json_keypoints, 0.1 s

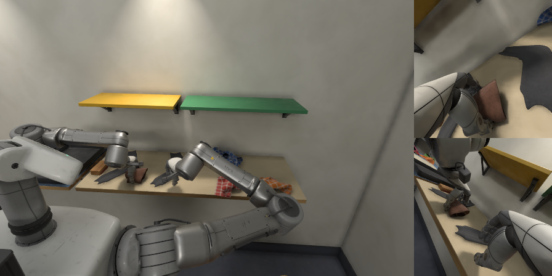R 523 -174 63, 30 16 -94, 82 46 34, 31, tips 15 27 134, 24 74 135, 6 75 135, -11 75 131. L 583 23 21, 14 2 -99, -98 -16 -15, 50, tips 13 -18 134, 25 -85 135, 7 -84 135, -12 -84 131. Base. Camera -238 -360 622, 91 4 -42, 5 -100 2
{"right": {"points": [487.1, -193.4, 175.6, 502.4, -185.7, 54.1, 544.3, -162.1, 71.6], "thumb": [14.7, 27.2, 133.8], "index": [24.4, 74.4, 135.0], "middle": [6.2, 74.5, 135.2], "ring": [-11.2, 75.2, 131.2]}, "left": {"points": [566.0, 20.6, 139.7, 549.0, 17.5, 15.9, 617.5, 28.4, 26.1], "thumb": [13.3, -18.3, 133.9], "index": [25.2, -85.0, 135.2], "middle": [6.6, -84.2, 135.3], "ring": [-11.7, -84.4, 131.5]}, "base": [0.0, 0.0, 0.000]}

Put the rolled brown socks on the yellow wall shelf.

{"right": {"points": [487.2, -193.4, 175.5, 502.5, -185.7, 54.0, 544.4, -162.1, 71.6], "thumb": [14.2, 27.1, 133.8], "middle": [6.2, 74.6, 135.2]}, "left": {"points": [566.7, 20.5, 139.9, 559.3, 19.2, 17.2, 611.2, 27.5, 25.5], "thumb": [14.8, -27.2, 133.9], "index": [25.2, -73.9, 135.1], "middle": [6.6, -73.2, 135.3], "ring": [-11.7, -73.4, 131.5]}, "base": [-0.2, 0.0, 0.000]}
